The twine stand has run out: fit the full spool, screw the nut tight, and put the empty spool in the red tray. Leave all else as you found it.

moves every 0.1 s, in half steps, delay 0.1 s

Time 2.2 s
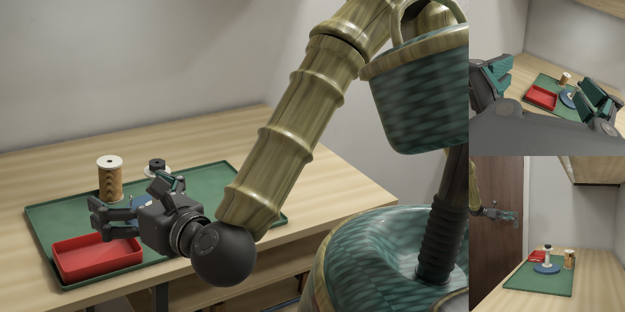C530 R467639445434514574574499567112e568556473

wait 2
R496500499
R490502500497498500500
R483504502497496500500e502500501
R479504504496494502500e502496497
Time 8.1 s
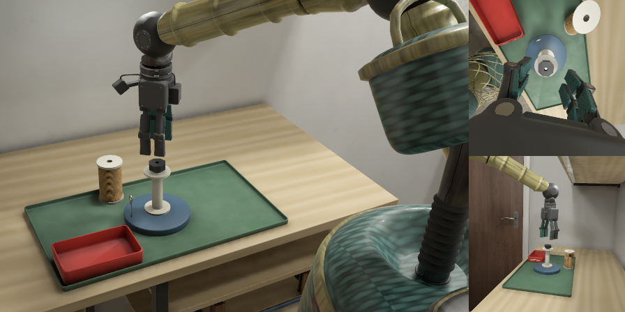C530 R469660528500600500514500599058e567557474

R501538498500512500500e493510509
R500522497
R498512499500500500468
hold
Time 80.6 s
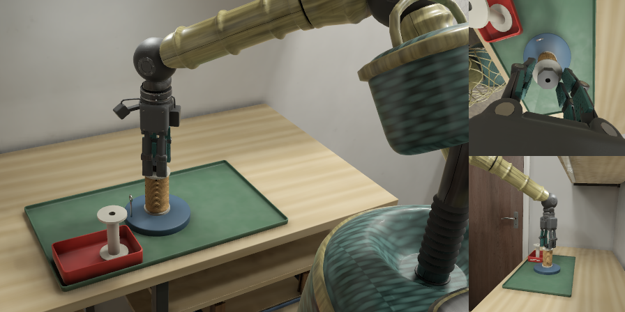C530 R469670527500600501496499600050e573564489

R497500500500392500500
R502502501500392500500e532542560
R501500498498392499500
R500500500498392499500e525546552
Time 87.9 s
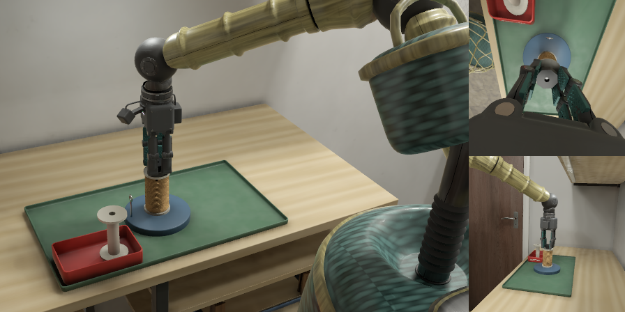C530 R469670528500600500477500597032e576567494

R498500499501548498518e466476443
R500500500501524498500
hold
hold
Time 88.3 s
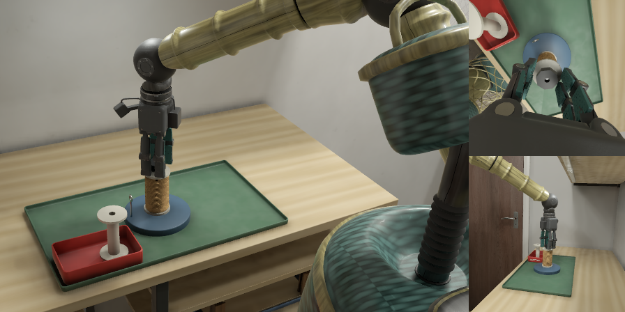C530 R469670527500600500518500598051e570562484

hold
R498500499500500500500
hold
hold
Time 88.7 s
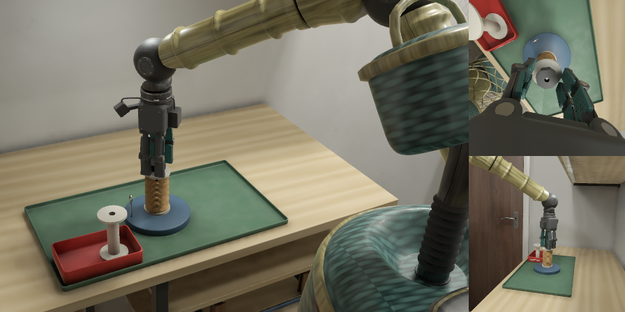C530 R469670527500600500519500598050e570562484

R500500500500466500500
R500500497500432500500
R501500498500410500500e532524553
R502500501500398500500
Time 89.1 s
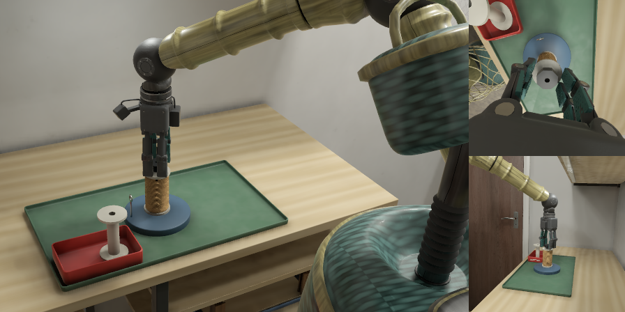C530 R469670527500600500493500600050e572563487

R500500500498392499500e535538563
R498500499498392499500
R500500500498392499500e529542558
R500500500500392500500
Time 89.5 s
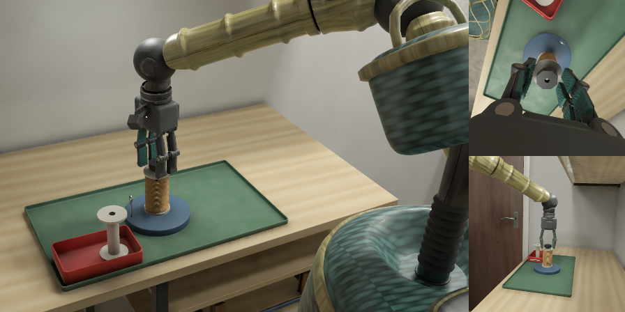C530 R469670527500600500423500564050e579571500

R500500500499392502500e526546551
R500500500498392499500
R502500501498392499500e519548545
R498500499500392500500e517548543
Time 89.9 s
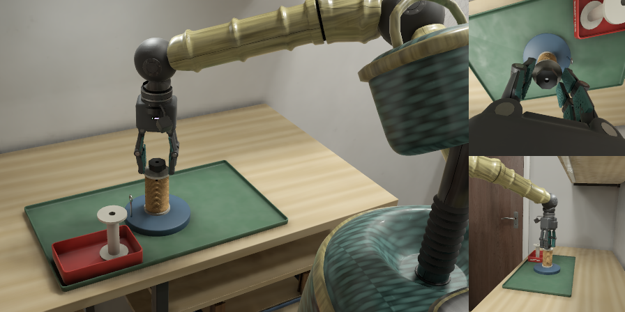C530 R470670528500600500401500487050e585581511

R500502500500392500500
R500500500500390500500e511544534
R498500499500392500500e509548535
R500500500498392499500
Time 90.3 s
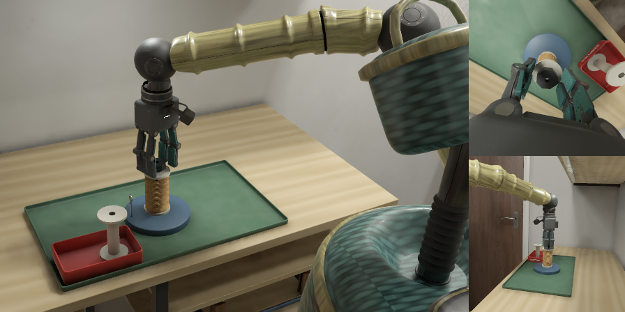C530 R470670528500600500444500417050e588591520

R500500500498394499500e503542525
R500500497500396500500e508544526
R500502497500396500500
R500500500500396500500e502538520
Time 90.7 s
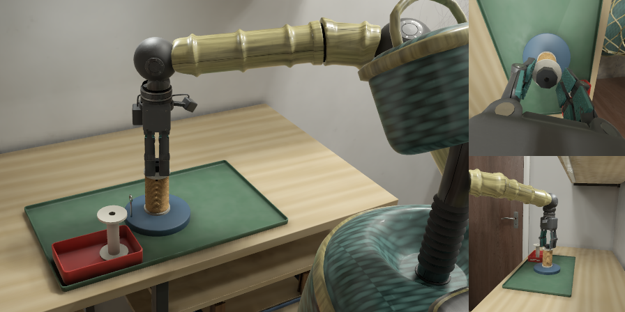C530 R470670528500600500521500402050e590600526

R500500500500398500500
R500500500500398500500e502536517
R498500499500396500500
R500502500500396500500e499534514
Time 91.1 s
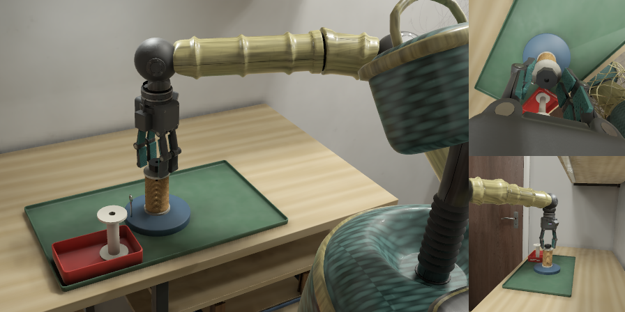C530 R470670528500600500584500446050e590608530

R500500500500396500500e499534514
R501500498500396500500e499532512
R498500499500398500500e497530510
R498500499500398497500e495530509
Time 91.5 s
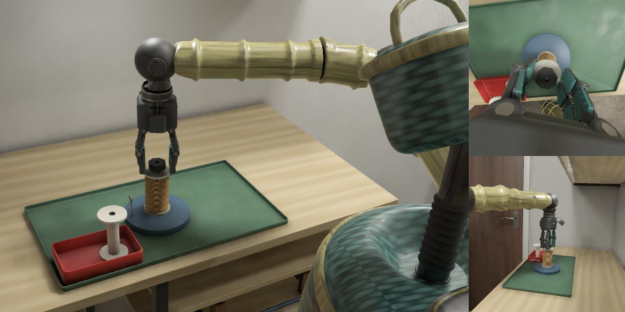C530 R470670528499600500597501523050e591615533

R500498500501396498500
R501502498500396500500e499526507
R500498500500406500500
R500500500498426499500e496520505
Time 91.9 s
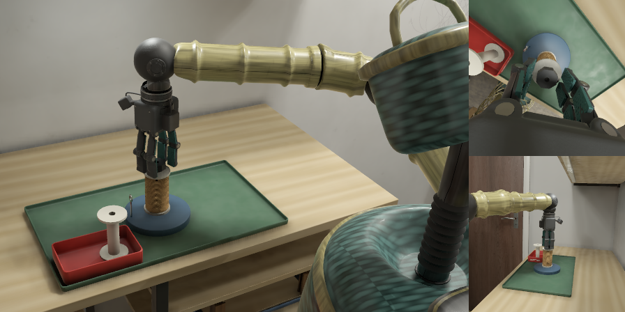C530 R470670528500600500552500585050e590621535

R498500499500450500500
R498502499500476500500
hold
hold
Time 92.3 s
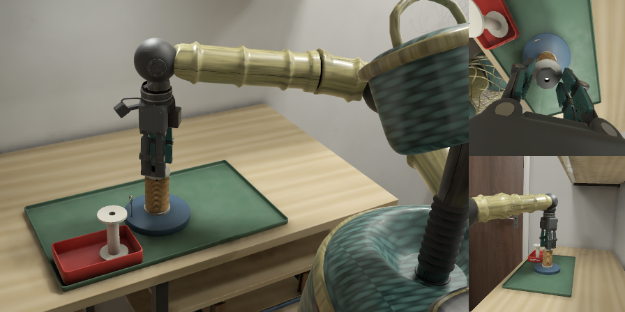C530 R470670528500600500515500599050e590624535

R500500500500500500472
hold
hold
hold
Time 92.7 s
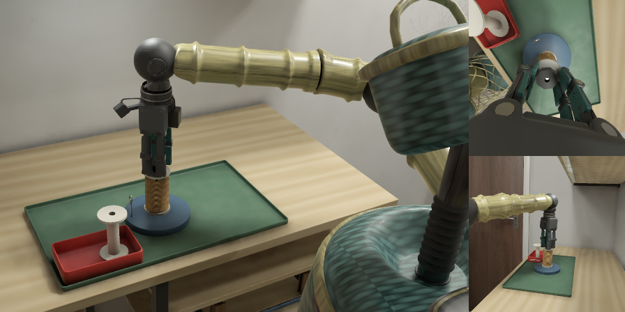C530 R470670528500600500514500599033e590624535

hold
hold
R500500500500528500500e500498500
R500500500500558500500
R500500500500580500500e504482495
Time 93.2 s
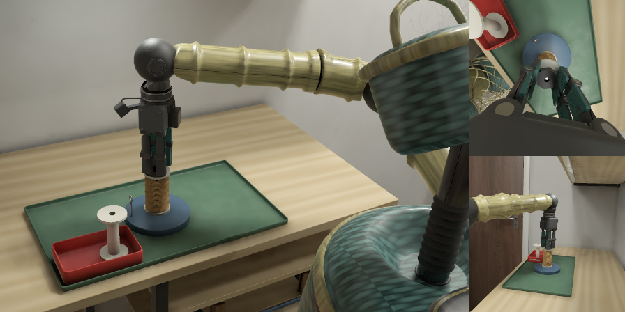C530 R470670528500600500523500597032e590623535

R501500498500594500500e502480494
R501500498502600501500e502478494
R501500498502602501500
R500500500500602500500e500472490
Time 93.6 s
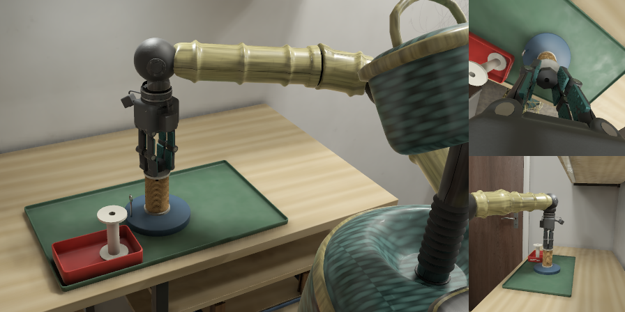C530 R470670528500600500579500561032e590619534

R500500500500602500500e500474490
R501500498500602500500e500472490
R501500498500602500500
R500500500500602500500e500468487
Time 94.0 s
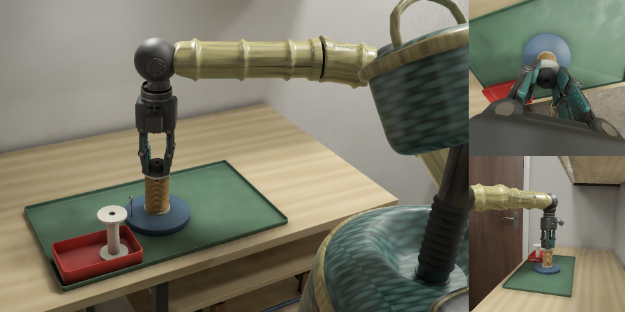C530 R470670528500600500599500488032e590613532

R500500500501600498500e497472488
R500500500501602498500
R501500498501606498500e498462480
R501500498501608498500e496466482
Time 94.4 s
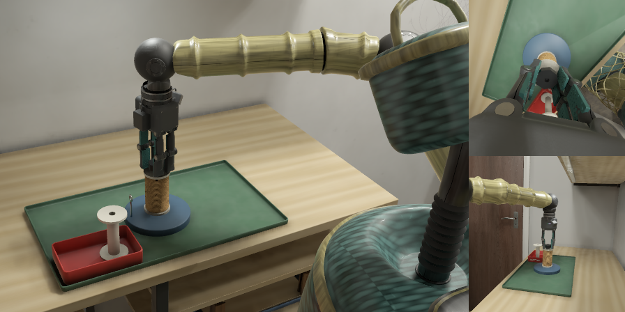C530 R470670528500600499562500422032e590605529

R501500498501606498500
R501500498501606498500e494458475
R500500500501608498500
R500500500501608498500e489458471
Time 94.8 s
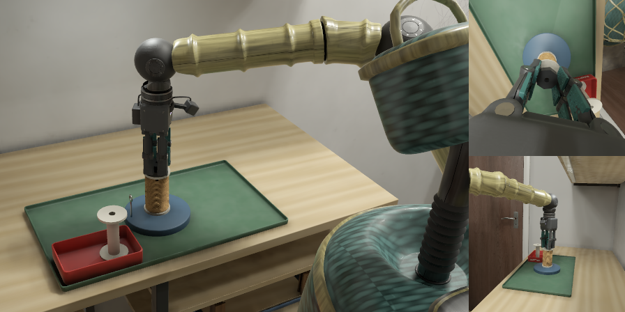C530 R470670528500600499486499401032e589597524

R501500498501606498500
R500500500501606498500e487456467
R500500500501608498500
R500500500501608498500e482456461
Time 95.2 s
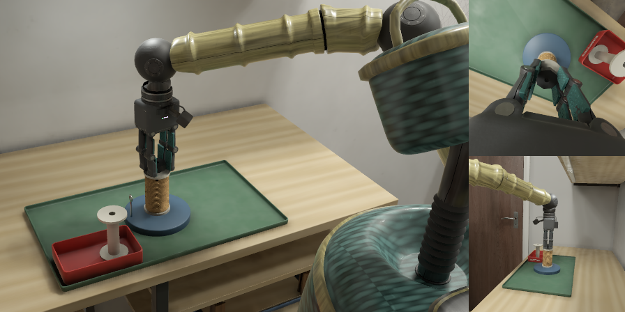C530 R470670528499600500418499443032e587587518

R501500498501606498500
R501500498501606498500e479456456
R501500498501608498500
R501500498501608498500e472456448
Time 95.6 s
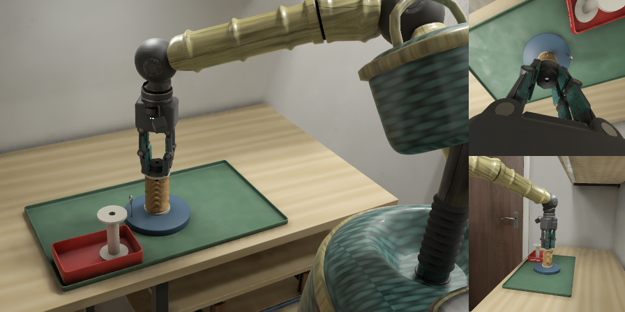C530 R469670528499600500402500521032e584578509

R501500498501606498500
R500500500501606498500e467462444
R501500498501608498500
R500500500501592498500e466470446
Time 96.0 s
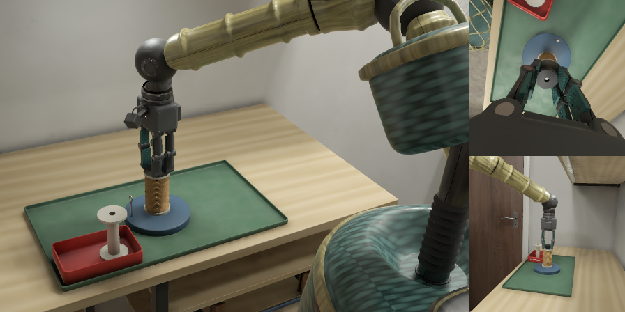C530 R469671528499600500449500586032e578569497

R501500498501564498500
R501500498501536498518
R500500500501514498500
hold
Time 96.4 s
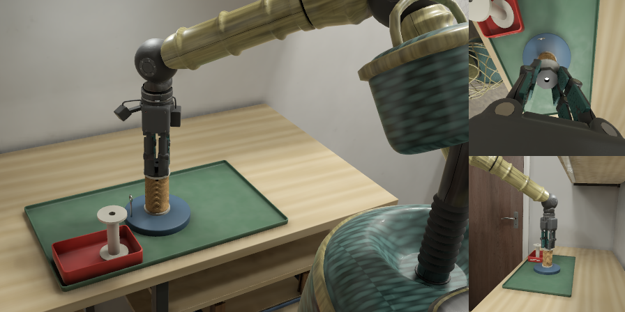C530 R469671528500600500498500600033e573564488

R500500500500500500500
hold
hold
R498498499500468500500
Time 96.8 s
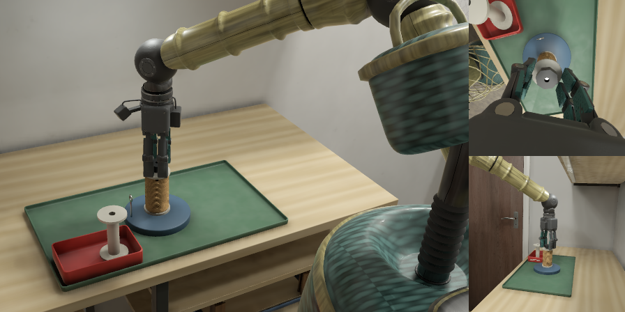C530 R469671528500600500500500600050e572564488

R498498499500436500500e522520540
R502500501500418500500
R502500501500406500500e531534554
R500500497498400499500
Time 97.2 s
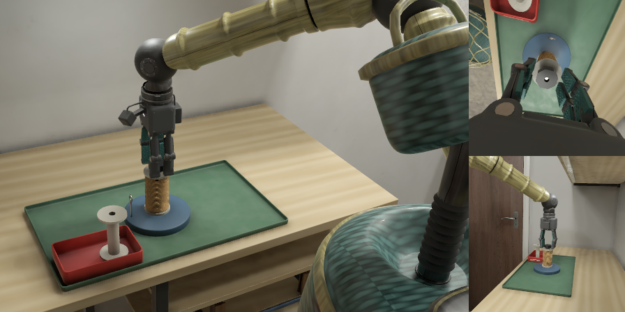C530 R469671528500600500452500588050e576567495

R500500500498400499500e525540552
R500500500500400500500e526542551
R500500500500404500500
R500500500500424500500e516532535
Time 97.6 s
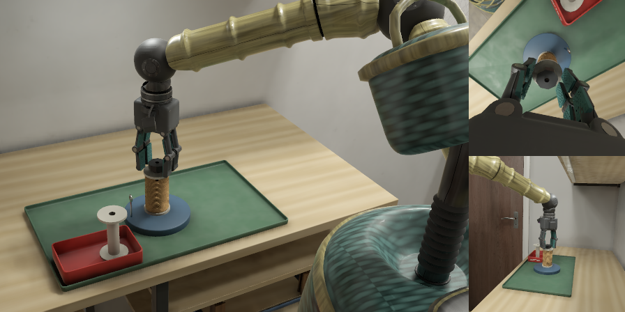C530 R470670528500600500404500529050e582576506

R500500500500446500500
R500500500500472500500
R500500497500492500500
hold
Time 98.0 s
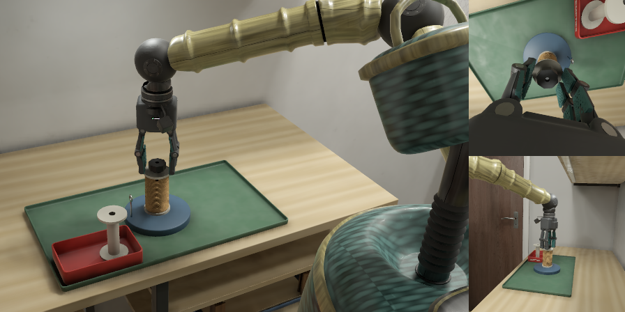C530 R470670528500600500400500496050e585581512

R500500500500500500472
hold
hold
hold
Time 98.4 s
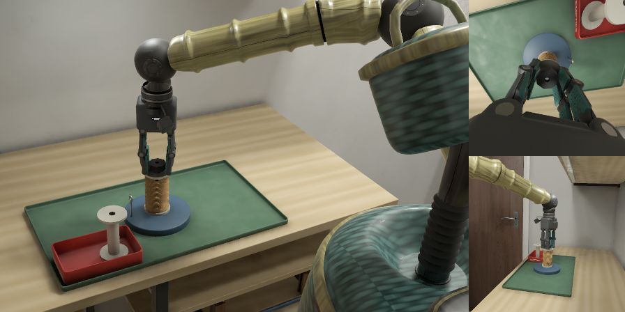C530 R469670528500600500400500495033e585581512

hold
hold
R501500498500522500500
R501502498500548500500e491484483
R500506497500570500500
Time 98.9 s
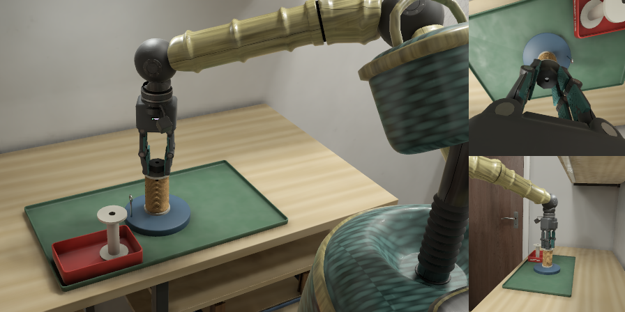C530 R469670528500600500400500502032e585580511

R501508498500582500500e479470466
R500508500501582498500e479472466
R500508500501578498500e479474466
R500508500500570500500
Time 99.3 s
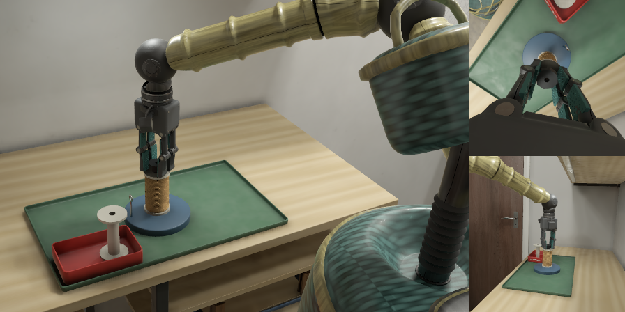C530 R469671528500600500415500553032e581574504

R500508500500562500500
R500506500500554500500
R500506500500546500500
R500506500500538500500e489490484
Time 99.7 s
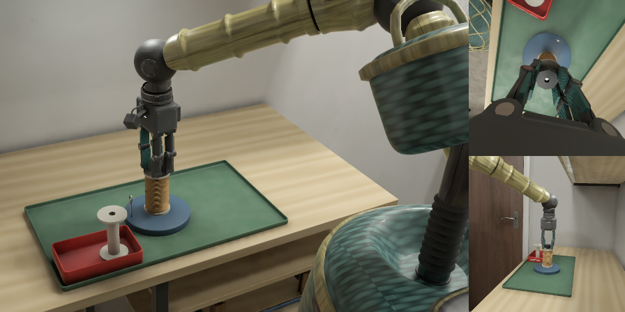C530 R469671528500600500444500583033e578569498

R500506500500530500500
R500506500500522500500
hold
hold
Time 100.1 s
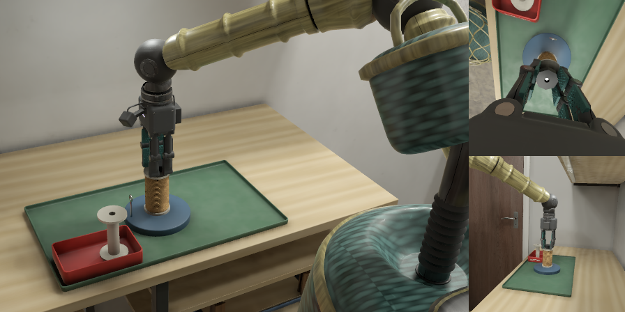C530 R469671528500600500457500591033e577568496

R500506500500510500527
hold
hold
hold
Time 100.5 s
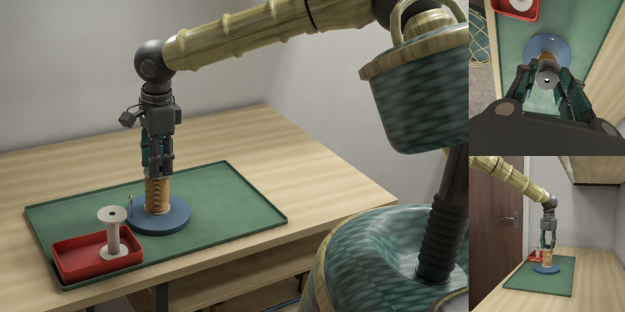C530 R469671528500600500459500591049e576568496

R500496500500504500503
R500478500
R501454498503500502520
R506428495513494515500e551456474
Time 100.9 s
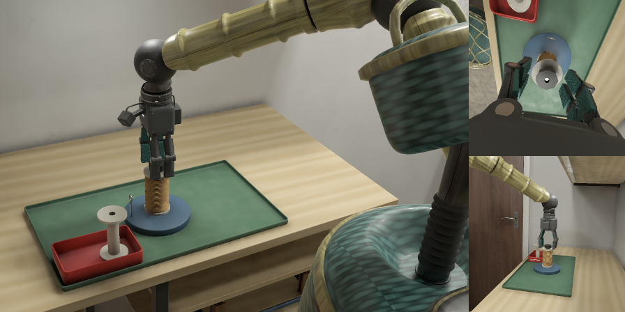C530 R469670528500600500462500592063e576567495

R513412490522488530523e584438464
R522414484526488532500e592432453
R523428480524490528506e582442450
R515452484517494518500e557462466
